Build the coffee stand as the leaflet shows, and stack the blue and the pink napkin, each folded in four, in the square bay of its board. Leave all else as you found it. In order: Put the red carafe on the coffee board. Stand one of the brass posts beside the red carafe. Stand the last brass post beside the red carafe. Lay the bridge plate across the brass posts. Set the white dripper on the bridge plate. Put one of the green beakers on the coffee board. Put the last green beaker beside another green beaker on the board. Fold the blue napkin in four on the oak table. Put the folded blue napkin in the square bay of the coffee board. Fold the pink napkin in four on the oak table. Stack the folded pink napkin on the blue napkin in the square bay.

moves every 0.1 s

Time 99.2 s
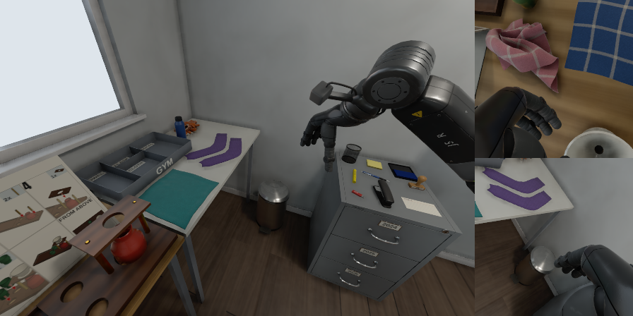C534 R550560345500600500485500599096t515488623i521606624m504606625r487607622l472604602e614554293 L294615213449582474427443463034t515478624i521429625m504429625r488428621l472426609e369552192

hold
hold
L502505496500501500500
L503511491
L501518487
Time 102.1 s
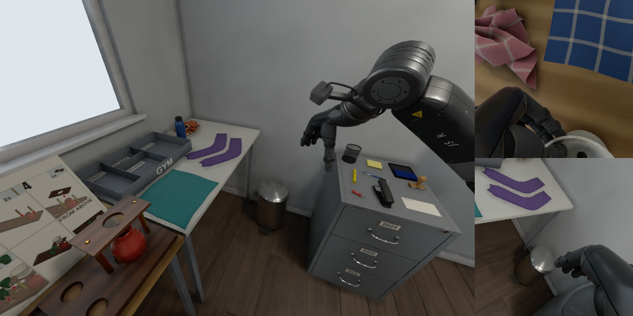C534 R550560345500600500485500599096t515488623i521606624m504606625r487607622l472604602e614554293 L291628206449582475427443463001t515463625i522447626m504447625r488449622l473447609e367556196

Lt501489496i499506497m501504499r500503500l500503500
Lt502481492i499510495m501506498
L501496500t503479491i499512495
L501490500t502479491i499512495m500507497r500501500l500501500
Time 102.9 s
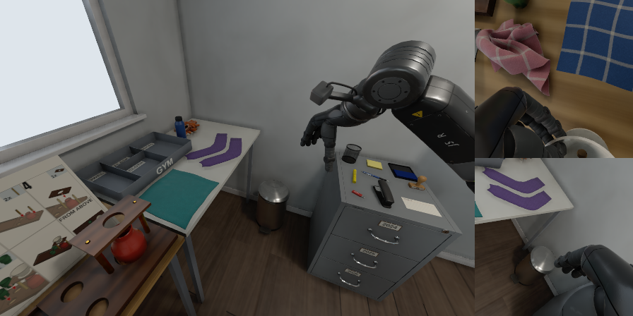C534 R551560345500600500485500599096t515488623i521606624m504606625r487607622l472604602e615554293 L296618210449582473428443462000t515461624i522447625m504448625r488453622l472451609e370551190

L541473528500496501500
L543474530500495500500
L543475531500495500500e510490484
L543475531499495500500e508493488
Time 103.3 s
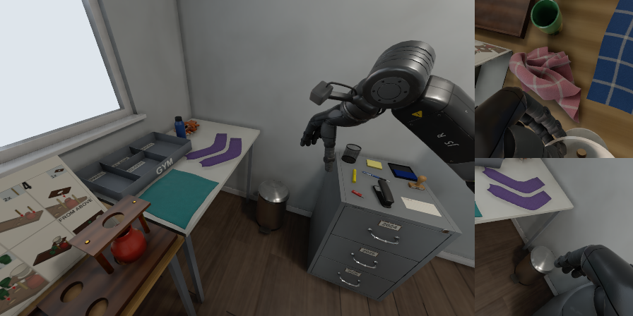C534 R550560345500600500485500599096t515488623i521606624m504606625r487607622l472604602e614554293 L311609220450581470430442458000t515461624i522447625m504448625r488453622l472451609e375545181

L543475531500496500500
L543475530500495500500
L543476531500495500500
L543477532499495500500
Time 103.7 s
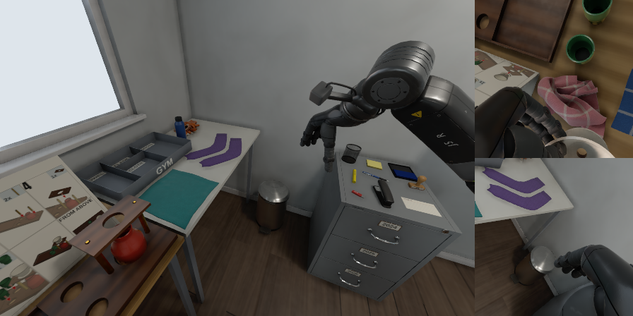C534 R550560345500600500485500599096t515488623i521606624m504606625r487607622l472604602e614554293 L330599234452581466434441453000t515461624i522447625m504448625r488453622l472451609e377542178

L543478534499496500500
L542481535500496500500
L541483536500495500500
L541484537500495500500
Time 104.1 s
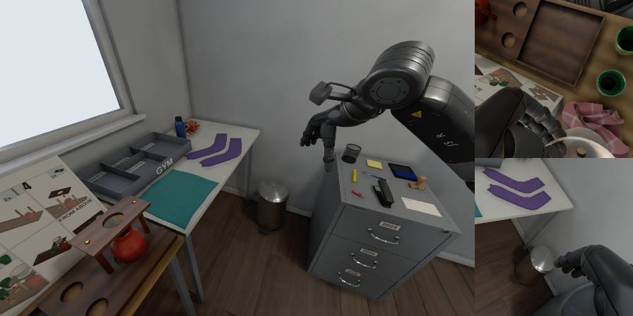C534 R550560345500600500485500599096t515488623i521606624m504606625r487607622l472604602e614554293 L347591247454581463437441449000t515461624i522447625m504448625r488453622l472451609e374542182

L540486539499495500500
L540487540499496501500
L539488541499496501500
L539488540500496501500
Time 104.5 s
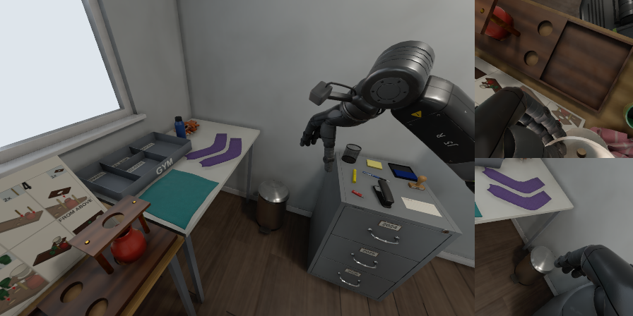C534 R550560345500600500485500599096t515488623i521606624m504606625r487607622l472604602e614554293 L360587261455580460440440447000t515461624i522447625m504448625r488453622l472451609e368548196

L539488539500495500500
L540488539500495500500
L535490535499496500500e495525558
L528491528499497501500e499509544
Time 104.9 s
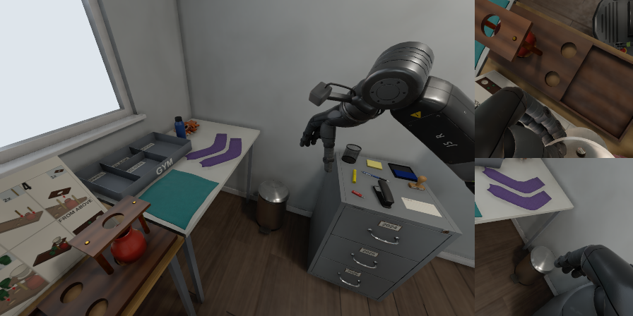C534 R550560345500600500485500599096t515488623i521606624m504606625r487607622l472604602e614554293 L377583278458580457444440443000t515461624i522447625m504448625r488453622l472451609e364560218

L522492522500498501500e500496529
L520493519500498501500e501494524
L523492522500498500500e503494529
L531490530500497500500m501508496e506490538
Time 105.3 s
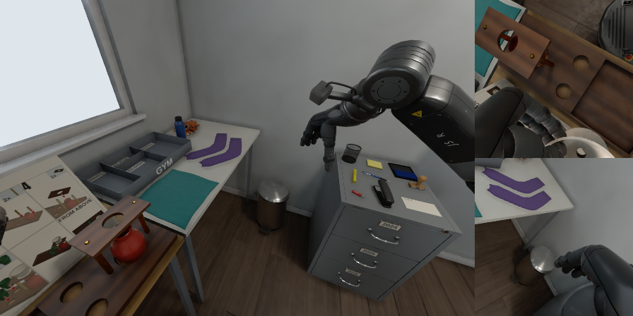C534 R550560345500600500485500599096t515488623i521606624m504606625r487607622l472604602e614554293 L384580285458579456446439442000t515461624i522448625m504448625r488453622l472451609e364558230

L537491537500496500500e510485545
L539491540499496501500e513481546
L538493541499496501500e517475545
Re500500500 L537495542500495501500e520474542
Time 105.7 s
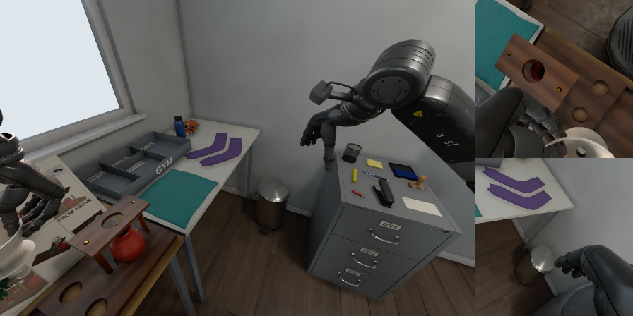C534 R550560345500600500485500599096t515488623i521606624m504606625r487607622l472604602e614554293 L400577303461579452450438439000t515461624i522448625m504448625r488453622l472451609e369550248

L536496542501495500500e522478540
L536498542500496500500e525483542
L535499542500496500500e530483540
L535500543500496501500e533486539
